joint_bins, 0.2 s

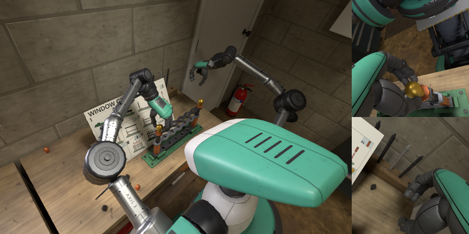R joints 8 108 29 103 100 -71 22, 522 -385 275, 2 2 -100, 100 1 2, 35, tips 15 22 124, 24 72 125, 6 72 125, -10 40 66, -21 39 59. L joints 126 8 -95 67 148 -102 -94, 437 -55 227, 0 1 -100, 94 35 0, 23, tips 16 -28 124, 24 -66 125, 6 -65 126, -11 -43 56, -22 -42 51. Torso joints 156. Base. Camera 98 322 815, 41 -57 -71, -71 -69 15

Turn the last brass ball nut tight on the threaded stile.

129 128 128 128 128 127 128 93 128 128 128 128 128 128 128 128 128 128 128 128 128 128 128 124 161 141 169 110 178 206 66 128 130 128 128 126 128 128 126 128 128 128 128 128 128 128 127 128 128 128
